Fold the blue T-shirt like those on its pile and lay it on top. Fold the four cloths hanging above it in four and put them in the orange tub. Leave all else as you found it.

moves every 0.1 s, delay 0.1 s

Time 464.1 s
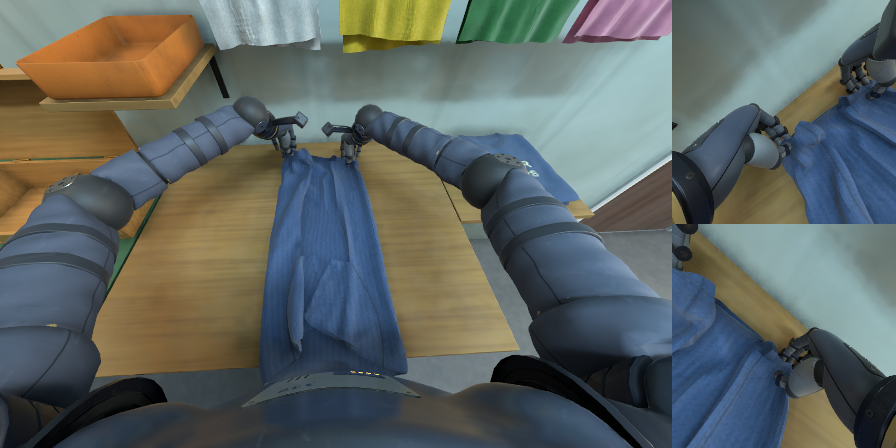C554 R508623404495600495480504598011t516538622i521561624m504566624r488564622l472566610e565566320 L463608396509599508490509401000t515455621i521442625m504444624r488447622l472445609e404565306 E497554

R501503499t500509497i499495499
Rm500497500r500498500l500498500
Rt501509497i500495498m500497499r500498500l500498500
Ri500494498m500497499r500498500l500498500
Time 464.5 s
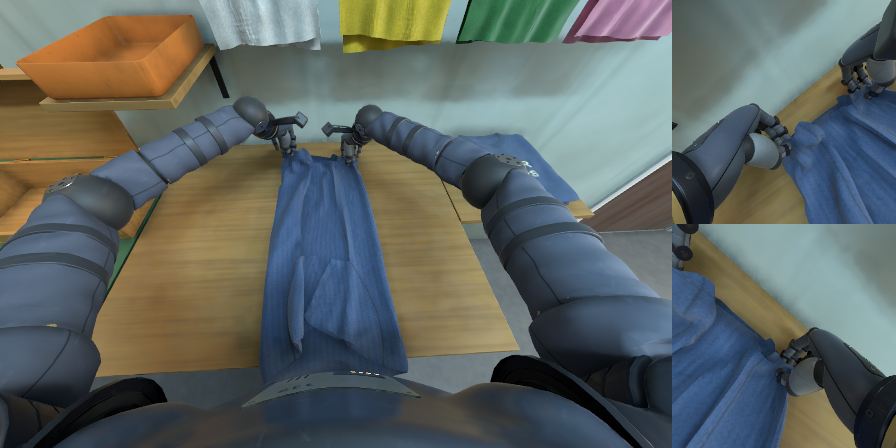C554 R508624404495600495480504598004t516541621i520559624m504562624r488560622l472562610e565566320 L463607396509599508490509401000t515455621i521442625m504444624r488447622l472445609e404565306 E497554

R501502499t501509497m500497500
R501502499
R501502499t501509497i500493499r500498500l500499500
Rt501510496i500493498m500497499l500498500
R501503499i500492498
Rt501511496m500497499r500498499
hold
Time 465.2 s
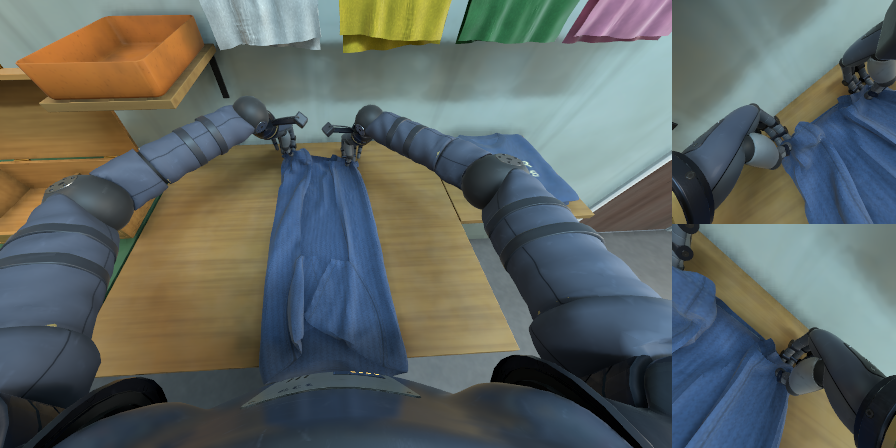C554 R508624404495600495480504598002t516542621i521558624m504560624r488558622l472559610e565566320 L463608396509599508490509401000t515455621i521442625m504444624r488447622l472445609e404565306 E497554

Rl501499500
Ri499491498m500497500
Rr500499500
Ri500491497r500498500l500499500
R501503499t501513495i500491496m500496499l500498500
Rr500498500
Ri499491497
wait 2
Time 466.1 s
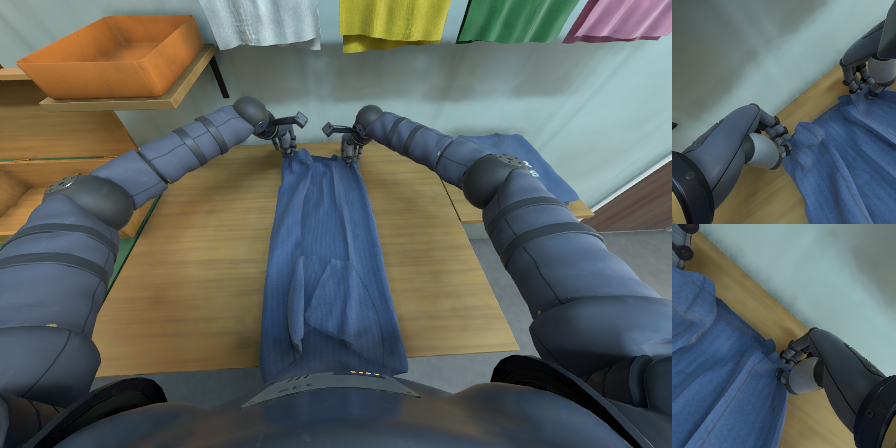C554 R508623404495600495480504598001t516542622i520558625m504559624r488555622l473556610e565566320 L463608396509599508490509401000t515455621i521442625m504444624r488447622l472445609e404565306 E497554

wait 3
R501500499 L500500500
R501496498
R501491497501500500500r500499500 L500499499
R501487496i500490497e510490500 L500498498
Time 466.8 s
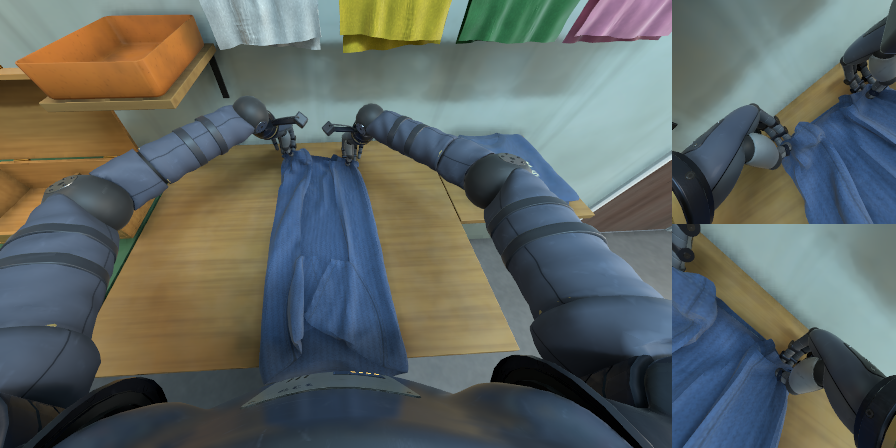C554 R508622403495600494480504598001t516542622i520558625m504558624r488555622l473556610e566566319 L463608396509599508490509401000t515455621i521442625m504444624r488447622l472445609e404565306 E497554

R501485495502500501500r500499500e511491500 L500497498
R501484495502500501500m500496499 L500498498
R501486494502500501500t501514495i499490496l500499500 L500498497
R501486493503500501500r500499500 L500498496
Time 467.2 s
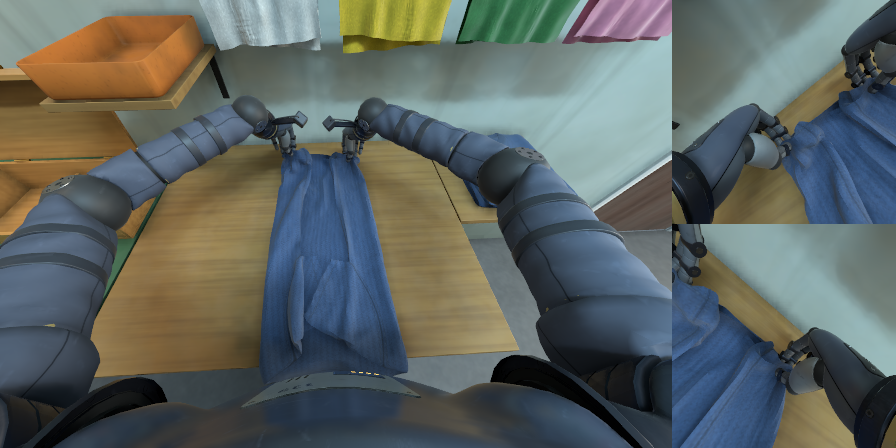C554 R508616401494600498480501598001t516541622i521557625m504558625r488554622l473556610e571563319 L464607395509599508490509401000t515455621i521442625m504444624r488447622l472445609e403565306 E497554

R501486491503500501500i499489496m500496498 L500497496501500500500
R502487490503500501500t501514494r500499500 L500496496
R502488490504500501500m500495498 L501496495501500500500
R501489489504500502500 L501496495502500500500
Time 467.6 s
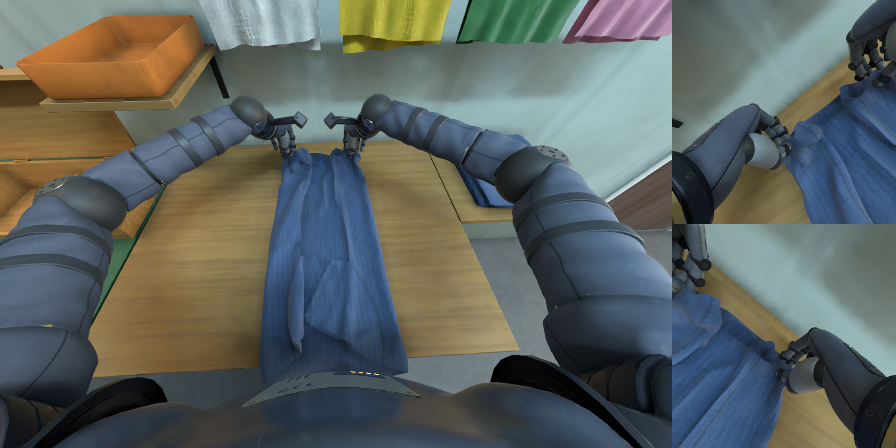C554 R509611397492600503480496598001t516542622i520558626m504558625r488553622l473555610e577561318 L464606393509599509490510401000t515455621i521442625m504444624r488447622l472445609e402564305 E497554

R502489488504500502500l500499500 L500496494
R502490488504500501500 L500495494502500499500
R501492489504500501500 L500495494
R501493490503500501500 L500497495502500500500
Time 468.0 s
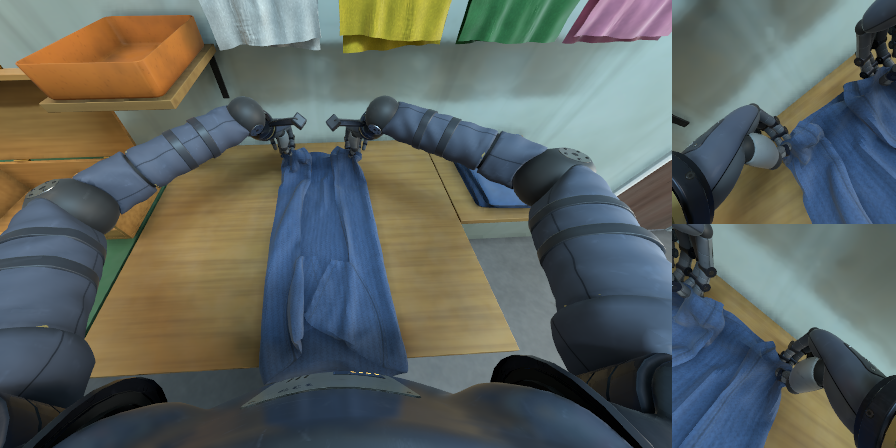C554 R509606392490599510480488597001t516542622i520558626m504558625r488553622l473554610e584560315 L464603391509599512490513401000t515455621i521442625m504444624r488447622l472445609e399564304 E497554

R501495492502500501500 L500498496
R501497494502500500500e506496498 L500498497501500500500
hold
R500499499
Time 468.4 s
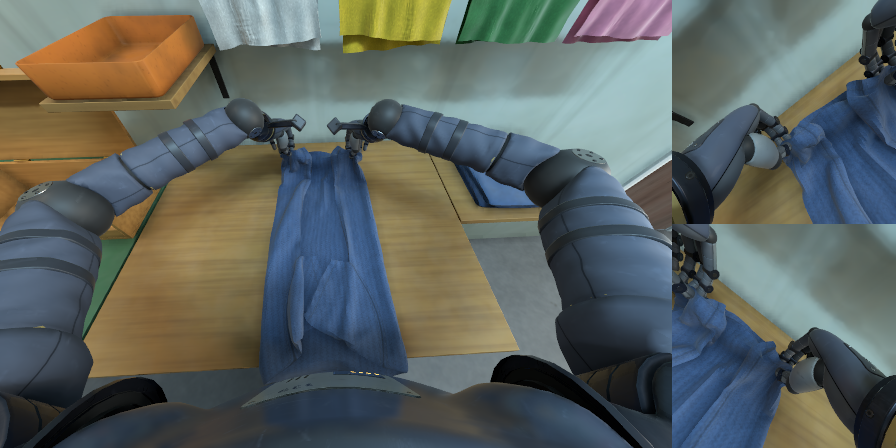C554 R510604390489599513481485597001t516542622i520558626m504558625r488553622l473554610e587560314 L464602389509599514490515402000t515455621i521442625m504444624r488447622l472445609e398564303 E497554

hold
hold
hold
R500500500
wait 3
R501497496502500501500 L500496496501500500500
R501493491503500501500 L500492492503500500500
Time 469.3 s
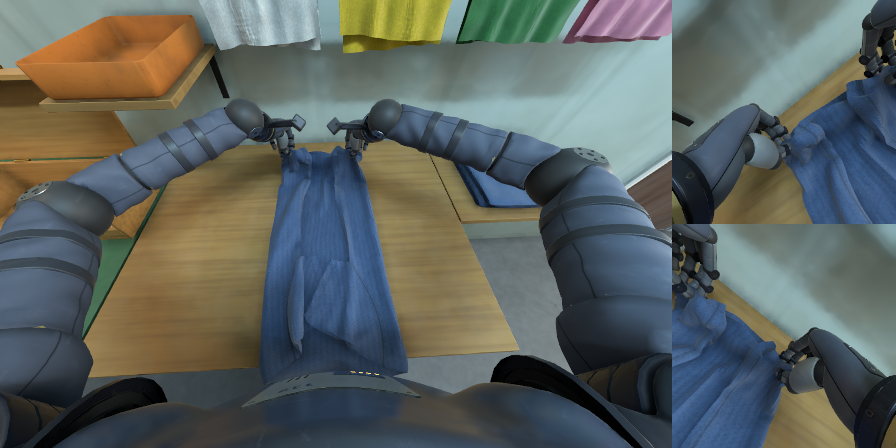C554 R510604390489599513481485597001t516542622i520558626m504558625r488553622l473554610e588559314 L464602389509599514490515402000t515455621i521442625m504444624r488447622l472445609e398564302 E497554

R502488486504500501500 L500487486505500499500
R502485483505500501500 L500484482506500499500
R502485481506500501500 L500484480506500499500
R502487480507500501500 L500485479506500499500
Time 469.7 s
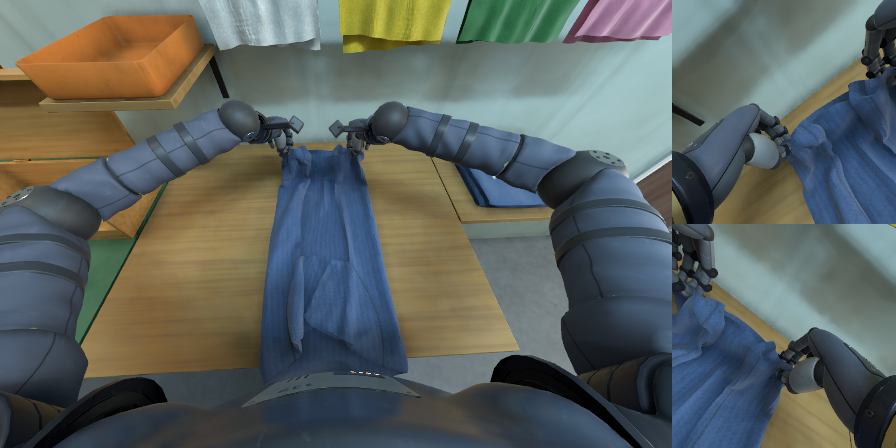C554 R510600385488597519481479596001t516542622i520558626m504558625r488553622l473554610e592559312 L464597384510597520491521403000t515455621i521442625m504444624r488447622l472445609e393564300 E497554

R502488480507500501500 L500487479506500500500
R502488480506499501500 L501487478507500500500e487497490
R502489480507500501500 L501488477507500500500
R502490480507500501500e511499493 L500489477507500500500
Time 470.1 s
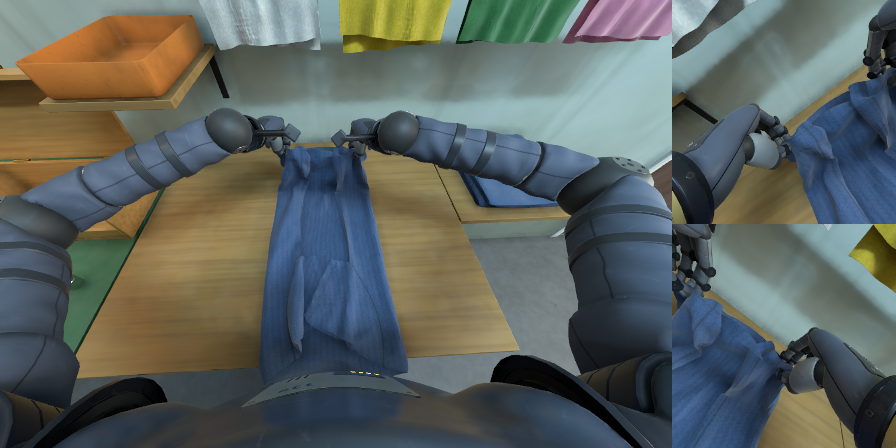C554 R511594377486595529481469593001t516542622i520558626m504558625r488553622l473554610e598559309 L464591376511595530491531405000t515455621i521442625m504444624r488447622l472445609e388564295 E497554

R502491479507500500500e511498493 L501491477507500501500
R502491480507500500500 L501492477507500501500
R501493482507501500500 L501493478507500500500
R501495484506501500500 L501495481506500500500
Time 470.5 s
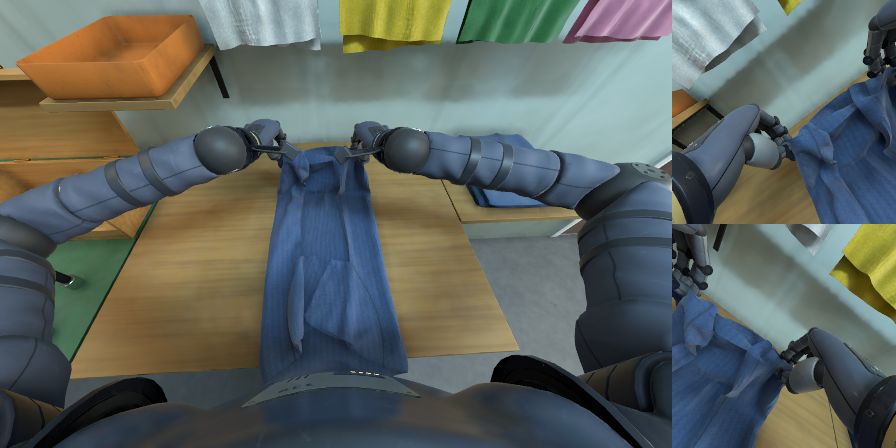C554 R512589367486590540482457589001t516542622i520558626m504558625r488553622l473554610e602560305 L464587365510590542491543410000t515455621i521442625m504444624r488447622l472445609e382565290 E497554

R501497488504500500500 L500497486504499500500
R501498492503500500500 L500498490502500500500
R500499496 L500499495501500500500
Rr500499500
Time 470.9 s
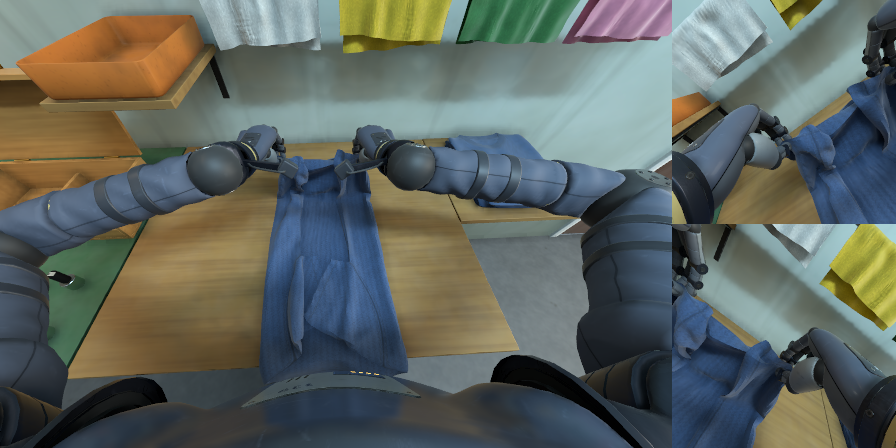C554 R512588363486588546482452586001t516542622i520558626m504558625r488553622l473554610e604561304 L464585360510588547491547412000t515455621i521442625m504444624r488447622l472445609e381566288 E497554

hold
hold
hold
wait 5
B494500500
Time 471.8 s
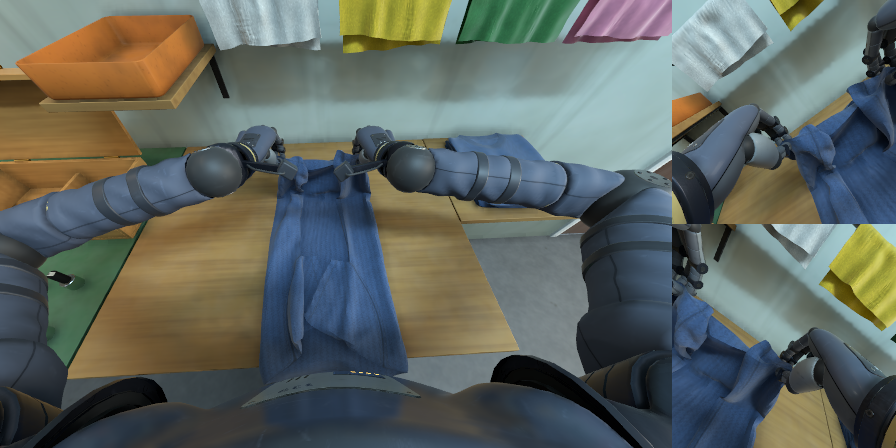C554 R512588363486588546482452586001t516542622i520558626m504558625r488552622l473554610e604561304 L464585359510588547491548413000t515455621i521442625m504444624r488447622l472445609e381566288 E497554

B483500500
B471500500
B460500500
B450500500
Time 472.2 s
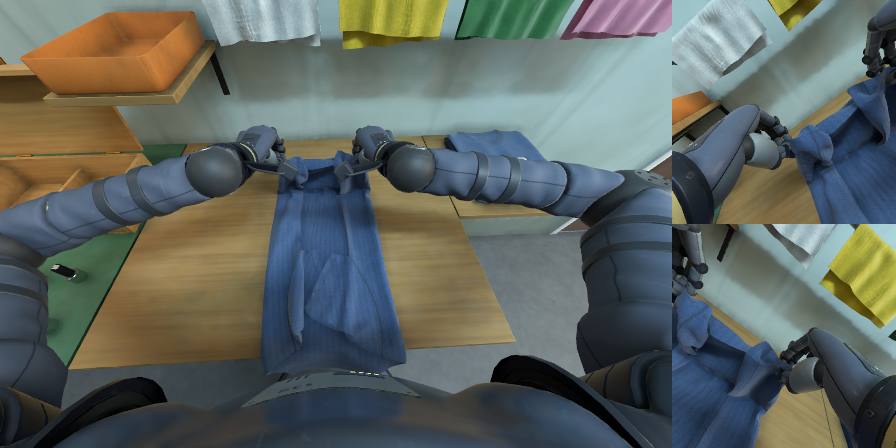C554 R512588363486588546482452586001t516542622i520558626m504558625r488552622l473554610e604561301 L464585359510588547491547412000t515455621i521442625m504444624r488447622l472445609e381566285 E497554

B443500500
B438500500
B435500500
B435500500
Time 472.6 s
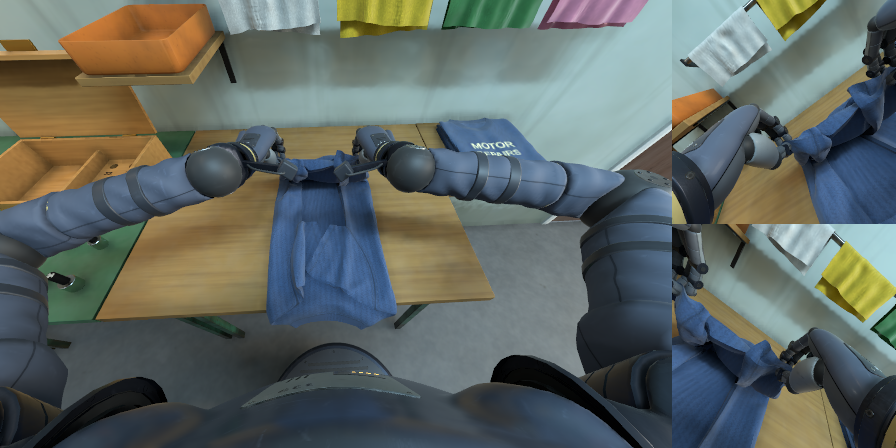C554 R512588363486588546482452586001t516542622i520558626m504558625r488552622l473554610e604561304 L464585359510588547491548413000t515455621i521442625m504444624r488447622l472445609e381566288 E497554

B437500501
R500500500 B440500501
B446500500
B455500500
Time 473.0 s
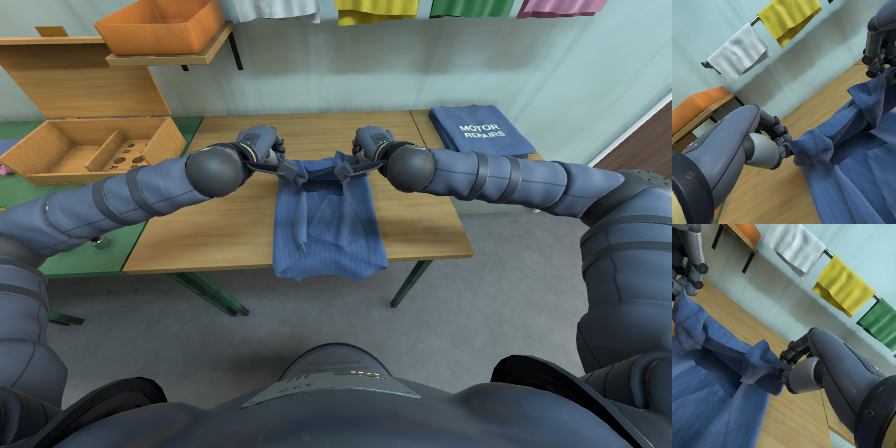C554 R512588363486588546482452586001t516542622i520558626m504558625r488552622l473554610e603561305 L464585359510588547491548413000t515455621i521442625m504444624r488447622l472445609e381566288 E497555

B466500500
B477500500
B489500500
hold
